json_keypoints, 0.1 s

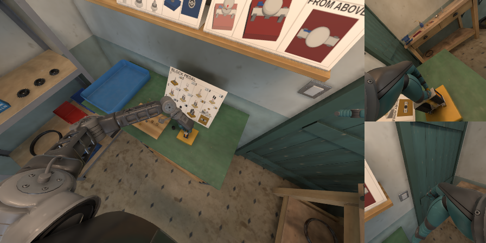R 539 -258 612, 49 29 -82, 50 -87 0, 96, tips 15 -12 123, 21 106 124, 4 106 125, -13 107 122. L 464 150 153, 2 -5 -100, -5 100 -5, 0, tips 16 -36 123, 16 -58 125, 6 -45 62, -10 -43 56. Base. Head 31 64. Camera 213 32 845, 38 22 -90, 51 -86 0
{"right": {"points": [479.9, -292.5, 710.7, 510.1, -207.7, 612.4, 568.2, -308.1, 612.1], "thumb": [14.9, -12.0, 123.1], "index": [21.1, 105.7, 124.2], "middle": [3.9, 106.3, 125.3], "ring": [-12.5, 106.7, 121.6]}, "left": {"points": [461.2, 156.1, 273.3, 463.2, 160.1, 152.9, 464.3, 140.1, 154.0], "thumb": [16.0, -36.4, 123.5], "index": [15.9, -57.9, 125.0], "middle": [6.5, -45.0, 62.4], "ring": [-9.8, -43.2, 56.0]}, "base": [0.0, 0.0, 0.000], "head": [0.533, 1.115]}

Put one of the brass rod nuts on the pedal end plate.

{"left": {"points": [461.3, 156.0, 273.1, 463.3, 159.9, 152.8, 464.3, 140.0, 153.8], "thumb": [16.5, -44.0, 121.3], "index": [17.9, -48.9, 122.0], "middle": [6.5, -45.0, 62.3], "ring": [-9.8, -42.8, 56.0]}}
